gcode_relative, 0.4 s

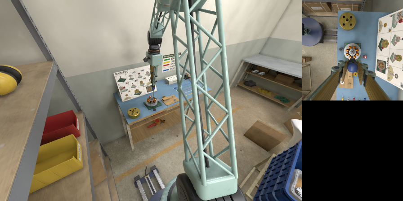R 781 -260 261, 0 0 -100, 100 -10 0, 31. Base. Camera 54 168 745, 67 -37 -64, -49 -87 0

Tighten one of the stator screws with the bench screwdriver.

G91 G1 X-1.1 Y0.6 Z0.4 A0.0 B0.0 C35.0 S1.3
